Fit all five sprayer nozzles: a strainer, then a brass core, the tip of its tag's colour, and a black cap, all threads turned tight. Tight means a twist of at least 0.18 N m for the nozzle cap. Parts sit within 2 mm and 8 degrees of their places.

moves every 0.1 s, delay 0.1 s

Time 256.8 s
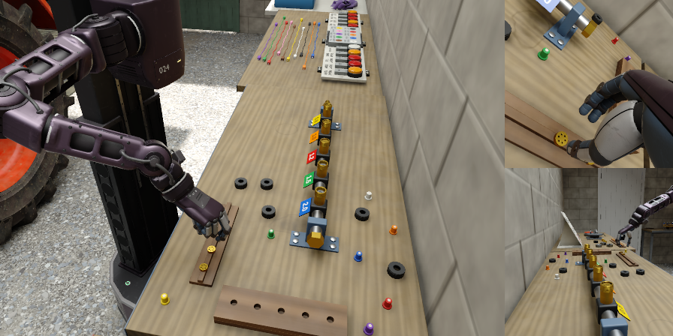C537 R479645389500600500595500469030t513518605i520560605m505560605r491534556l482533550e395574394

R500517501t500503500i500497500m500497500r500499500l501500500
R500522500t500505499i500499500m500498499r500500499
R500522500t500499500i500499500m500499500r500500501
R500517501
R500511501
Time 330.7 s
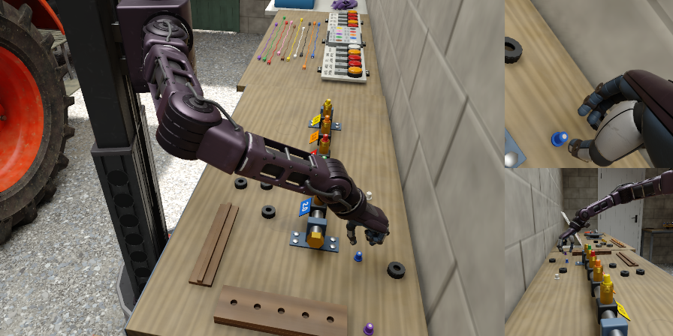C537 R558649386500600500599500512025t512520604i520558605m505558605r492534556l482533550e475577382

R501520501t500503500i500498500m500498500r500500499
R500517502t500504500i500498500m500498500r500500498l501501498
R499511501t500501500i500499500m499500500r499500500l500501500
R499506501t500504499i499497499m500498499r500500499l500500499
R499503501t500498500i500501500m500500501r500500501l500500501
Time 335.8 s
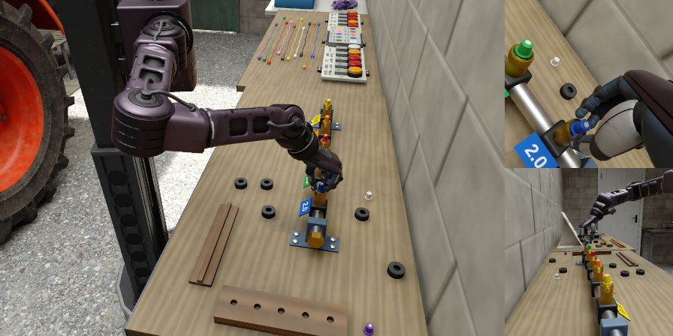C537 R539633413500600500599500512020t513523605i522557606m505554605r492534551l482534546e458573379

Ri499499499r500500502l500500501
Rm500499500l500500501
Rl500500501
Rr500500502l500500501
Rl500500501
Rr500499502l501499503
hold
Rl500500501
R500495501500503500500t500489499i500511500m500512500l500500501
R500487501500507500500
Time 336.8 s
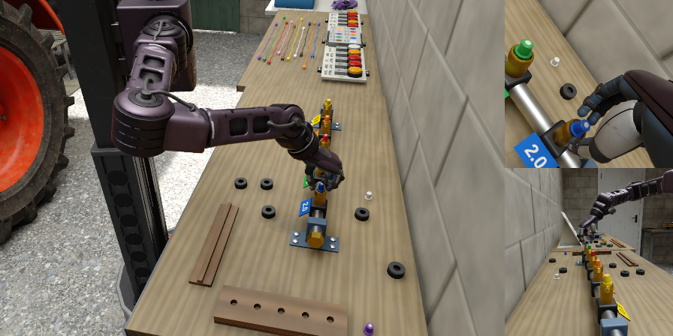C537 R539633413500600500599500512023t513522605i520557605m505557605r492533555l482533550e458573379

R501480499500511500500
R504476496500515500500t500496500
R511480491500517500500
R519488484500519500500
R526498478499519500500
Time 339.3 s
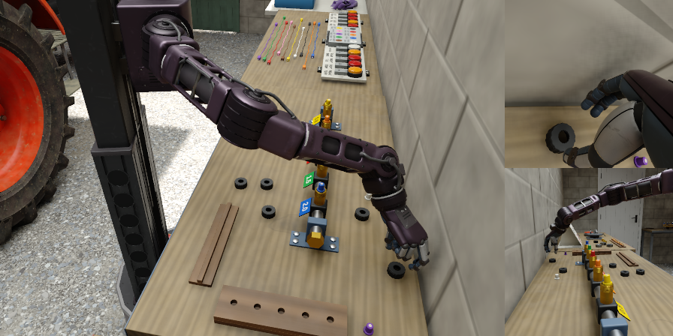C537 R576649377500600500560500420045t513511604i520568605m505568605r492533555l482533550e498580394

R499521501t500505500i500498500m500497500
R499516501t500498500i501500500m500499500r500500501
R499510501
R499506501
R499503501
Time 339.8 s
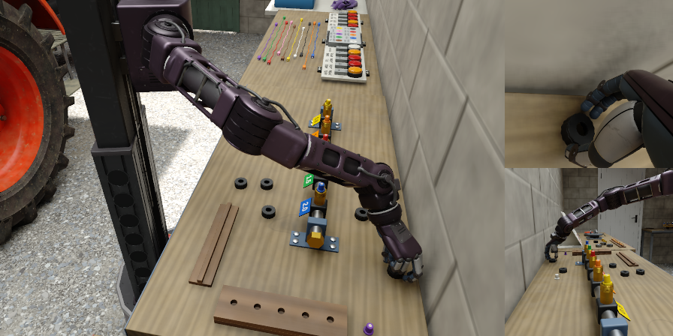C537 R576659377500600500560500420040t513514605i520566605m505566605r492533556l482533550e500585397

R499501501l500500501
Ri499500500
Rt500505500i499495500m500495500
hold
Rt500505500i500495500m500495500
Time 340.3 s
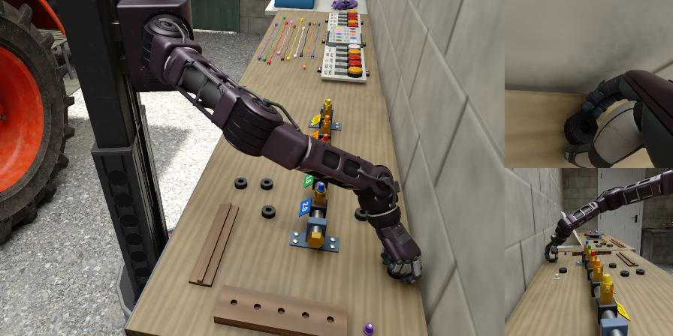C537 R576660377500600500560500420037t513515605i520564605m505564605r492533556l482533550e501586397

Rt500504500i500495500m500495500
Rt500504500i500495500m500495500
Rt500499500i500495500m500499500
Rt500504499i500499499m500499499r500500499l500500499
Rt500509498i500498499m500497498r500500498l500500498
Rt501512497m500496498r500500497l501500498
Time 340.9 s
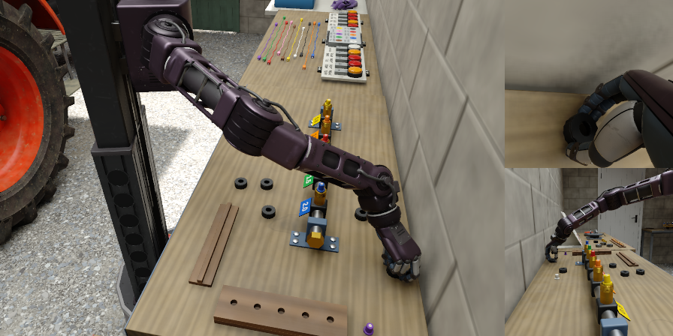C537 R576660377500600500560500420030t513517605i520559605m505559605r492533556l482533550e501586397

Rt501510498i500497499l501500498
Rm500495499r500500497l501500498
Rt500508499i499495499
Rr500500498l500500498
Rr500500498l500500498
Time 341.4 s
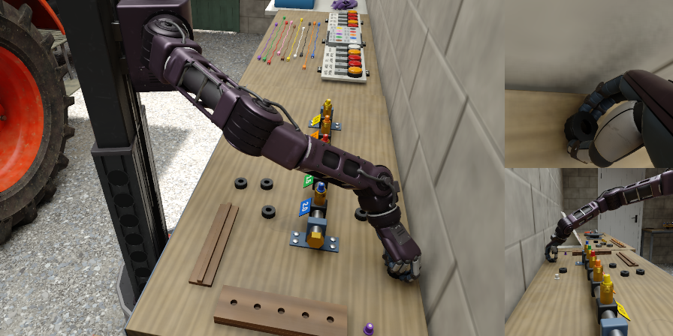C537 R576660377500600500560500420028t513519604i520559605m505559605r492533552l483533547e501586397

hold
Ri500497500r500500498l500500498
hold
hold
R498492504500495500500t501509498i499496499r500501499l500501499
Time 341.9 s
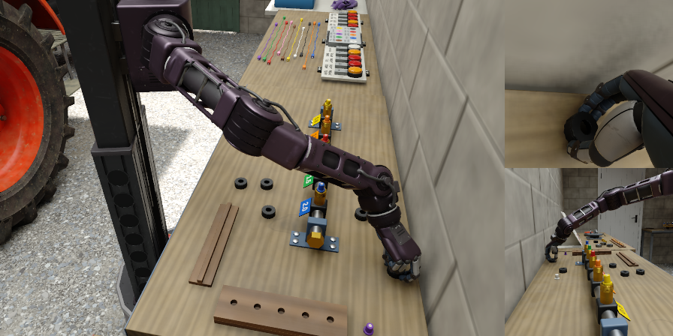C537 R576660377500600500560500420028t513518604i520559605m505559605r492533549l482533544e501586397

R497486509500490500500
R495482518500485500500
R494482527500482500500e485487487
R492481536500480500500r499501499l500501499e487486488
R491481540500479500500
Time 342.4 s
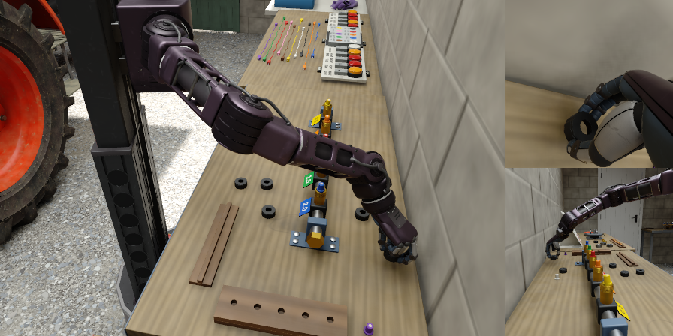C537 R575653385500600500576500435028t513519604i520559605m505559605r492534548l482534544e496582393

R490481543500479500500
R491482543501480500500
R491482544501480500500r500501499
R491483544501480501500
R491483544500479500500
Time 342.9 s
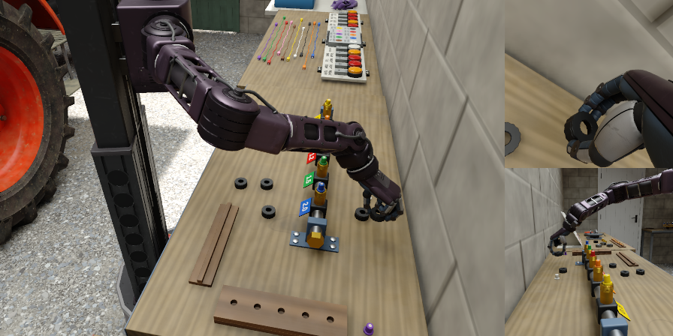C537 R571644406500600500594500465028t513519604i520559605m505559605r491535547l482535543e490577389

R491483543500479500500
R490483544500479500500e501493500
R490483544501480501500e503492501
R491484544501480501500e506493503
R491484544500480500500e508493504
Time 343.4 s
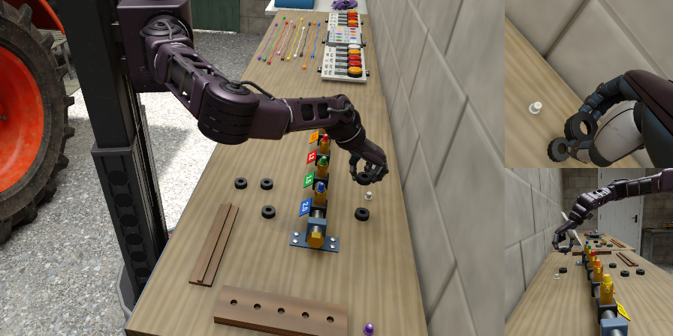C537 R566636428500600500600500500028t513519604i520559605m505559605r491536547l482535543e490574389

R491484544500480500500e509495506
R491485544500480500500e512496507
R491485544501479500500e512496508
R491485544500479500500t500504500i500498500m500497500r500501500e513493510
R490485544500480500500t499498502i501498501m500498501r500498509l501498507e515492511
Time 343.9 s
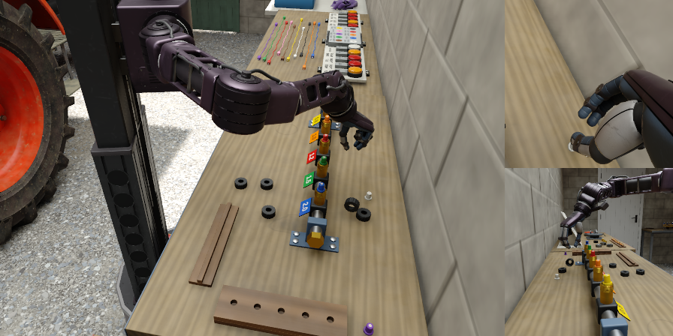C537 R563628449500600500594500535016t514527603i519555604m505555604r491536547l482535543e495572392

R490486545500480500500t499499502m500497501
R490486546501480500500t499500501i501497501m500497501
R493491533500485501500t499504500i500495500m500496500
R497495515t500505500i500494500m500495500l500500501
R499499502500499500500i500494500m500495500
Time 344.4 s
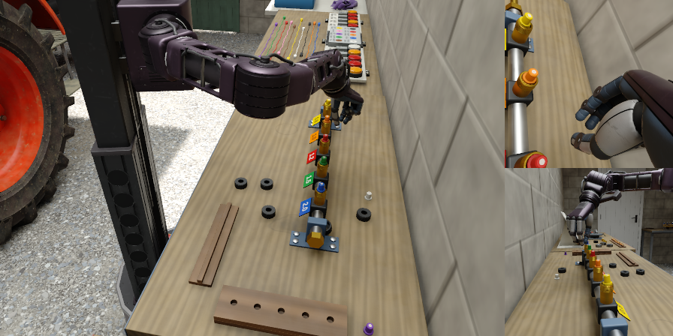C537 R559623468500600499579501561010t513528604i520551606m505550605r491534556l482533550e504568398

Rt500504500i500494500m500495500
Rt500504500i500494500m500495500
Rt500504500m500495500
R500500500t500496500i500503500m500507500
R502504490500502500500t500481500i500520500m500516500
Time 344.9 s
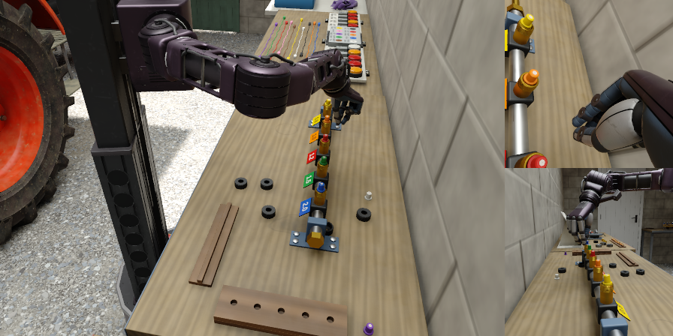C537 R559623468500600500579500561000t513534605i520543606m505543605r491534556l482533550e504568399

R504508478500504500500t500477500i500522500m500521500
R507514464500506500500i500520499m500518500
R509517456500507500500m500511500
R510521450500507500500i499505499
R511523448500507500500t500499500
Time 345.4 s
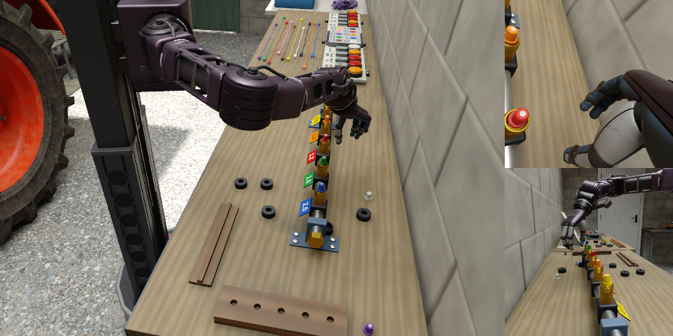C537 R562629453500600500584500554043t513511605i520567606m505567605r491534556l482533550e498571394

R511525447499508500500
R511525449499508499500e489505493
R511527452500508499500
R510527457500507500500
R507525467499507500500
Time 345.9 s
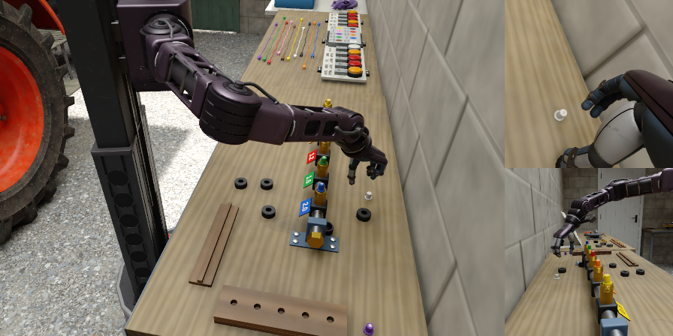C537 R567642427500600500590500543045t513510605i519568605m505568605r491534556l482533550e491574389

R504519478499505500500
R501511490499503499500
R500503497
hold
R500499501500500500500
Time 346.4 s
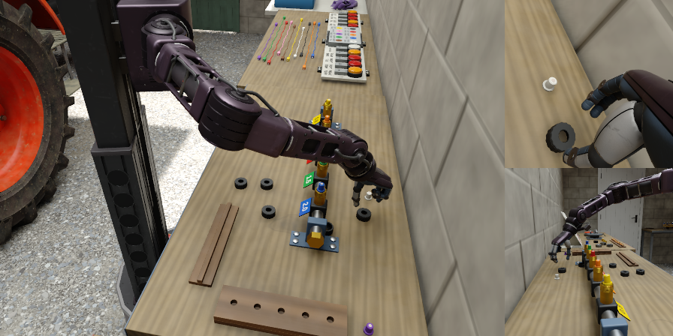C537 R569649419500600500593500537045t513510605i519568605m505568605r491534556l482533550e491577389

hold
hold
hold
R498508502t500504500i500499500m500498500
R498516502t500509499i500496500m500496499r500500498l500500498
R499522502t500503500i500499500m500498500r500500499l500499500
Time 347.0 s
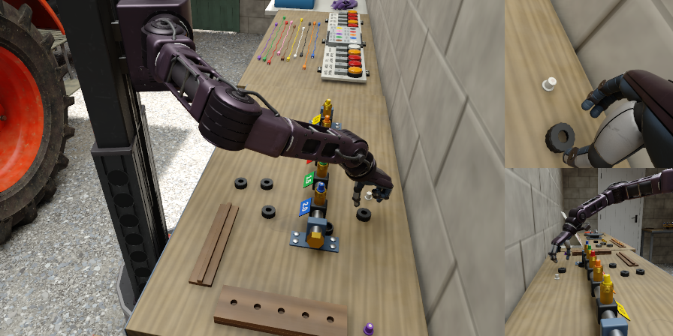C537 R569649419500600500593500537044t513511605i519568605m505568605r491534556l482533550e491578389

R500521501t500499500i500499500r501500500
R499516501m500501500r500500501l500500501
R499511501m500501500
R499506501
R499504501
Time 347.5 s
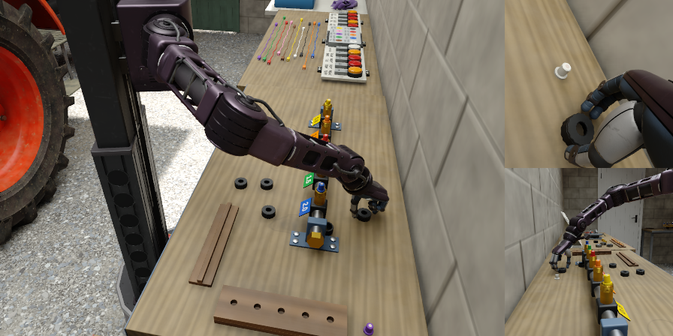C537 R569659419500600500593500537040t513513605i519566605m505566605r492534555l482533550e493581391

hold
hold
hold
Rt500505500i500495500m500495500
hold
Rt500505500i500495500m500495500
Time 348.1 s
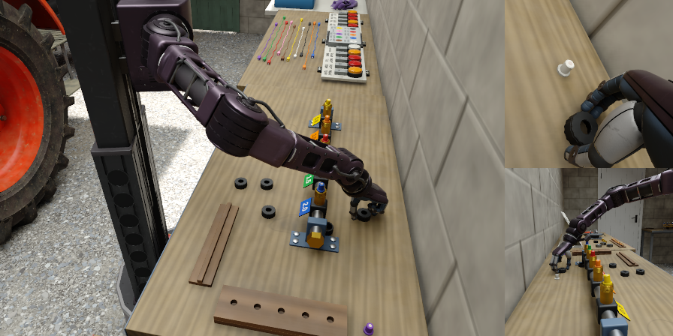C537 R569660419500600500593500537040t513513605i519565605m505565605r492534555l482533550e494582392

Rt500505500i500495500m500495500
Rt500504500i500495500m500495500
Rt500499500i501500500m500498500
Rt500505499i500499499m500499499
Rt501510498i500497499m500498499r500500498l501500498
Rt501509498
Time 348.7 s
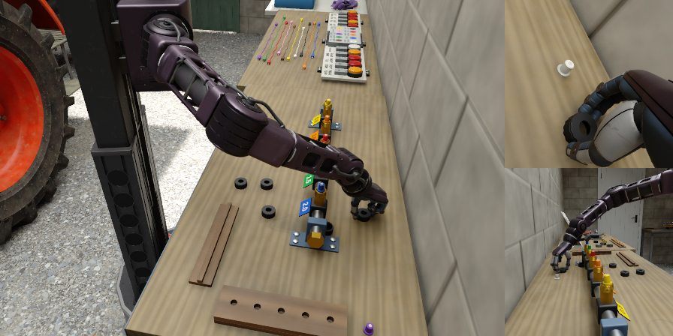C537 R569660419500600500593500537030t513517605i520560605m505560605r492534555l482533550e494582391

Rt500507499r500500497
Rt500506499m500497499l500500498
Ri499496499r500500498l500500498
Rr500500498
R499498502
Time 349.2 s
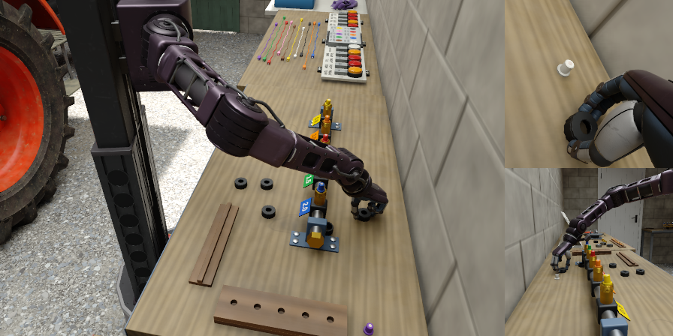C537 R569660419500600500593500537029t513519604i520560605m505560605r492533552l482533547e494582391

R499490505500498500500r500501498l500501499
R499480509500494500500
R497472522500491500500
R495469535500489500500e503486500
R495469545500488500500
